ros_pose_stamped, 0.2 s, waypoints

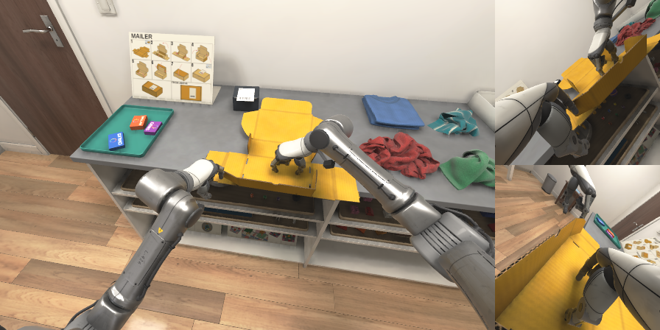R 670 -39 18, 15 1 -99, 5 100 2, 39, tips 12 9 133, 17 81 134, 7 47 72, -11 45 64. L 553 178 42, 31 -9 -95, -89 32 -32, 35, tips 13 -15 134, 16 -85 135, 7 -47 80, -11 -43 71. Base. Head 9 46. Camera 129 12 591, 69 10 -72, 15 -99 0
right_pose: {position: {x: 0.6699, y: -0.0390, z: 0.0179}, orientation: {x: 0.025, y: 0.997, z: 0.007, w: 0.075}}
right_gripper: {position: 0.0392}
right_thumb: {thumb_x: 0.0118, thumb_y: 0.0087, thumb_z: 0.1334}
right_index: {index_x: 0.0166, index_y: 0.0808, index_z: 0.1345}
right_middle: {middle_x: 0.0068, middle_y: 0.0474, middle_z: 0.0724}
right_ring: {ring_x: -0.0110, ring_y: 0.0450, ring_z: 0.0641}
left_pose: {position: {x: 0.5534, y: 0.1778, z: 0.0419}, orientation: {x: -0.568, y: 0.807, z: -0.129, w: 0.101}}
left_gripper: {position: 0.0349}
left_thumb: {thumb_x: 0.0128, thumb_y: -0.0151, thumb_z: 0.1338}
left_index: {index_x: 0.0163, index_y: -0.0853, index_z: 0.1353}
left_middle: {middle_x: 0.0067, middle_y: -0.0472, middle_z: 0.0800}
left_ring: {ring_x: -0.0109, ring_y: -0.0433, ring_z: 0.0710}
base: {forward: 0.0000, left: 0.0000, turn_left: 0.000}
head: {pan: 0.149, tilt: 0.800}

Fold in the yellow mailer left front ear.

right_pose: {position: {x: 0.6702, y: -0.0379, z: 0.0034}, orientation: {x: 0.022, y: 0.997, z: 0.019, w: 0.070}}
right_gripper: {position: 0.0240}
right_thumb: {thumb_x: 0.0127, thumb_y: 0.0200, thumb_z: 0.1335}
right_index: {index_x: 0.0167, index_y: 0.0813, index_z: 0.1348}
right_middle: {middle_x: 0.0068, middle_y: 0.0478, middle_z: 0.0724}
right_ring: {ring_x: -0.0110, ring_y: 0.0443, ring_z: 0.0638}
left_pose: {position: {x: 0.5715, y: 0.1533, z: 0.0599}, orientation: {x: -0.560, y: 0.816, z: -0.118, w: 0.085}}
left_gripper: {position: 0.0356}
left_thumb: {thumb_x: 0.0125, thumb_y: -0.0144, thumb_z: 0.1343}
left_index: {index_x: 0.0161, index_y: -0.0868, index_z: 0.1356}
left_middle: {middle_x: 0.0067, middle_y: -0.0473, middle_z: 0.0796}
left_ring: {ring_x: -0.0109, ring_y: -0.0433, ring_z: 0.0711}
